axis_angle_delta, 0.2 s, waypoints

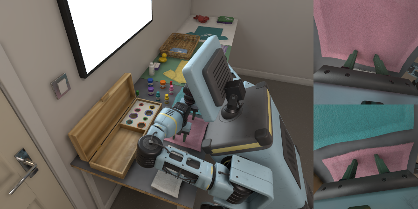R 368 -234 18, -1 0 -100, -100 0 1, 51. L 374 -47 17, 0 0 -100, -100 -1 0, 48. Base. Camera 207 698 899, 28 -71 -64, -93 -36 -2

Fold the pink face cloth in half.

right position: 0.0 0.0 -0.3
left position: 0.0 0.0 -0.2
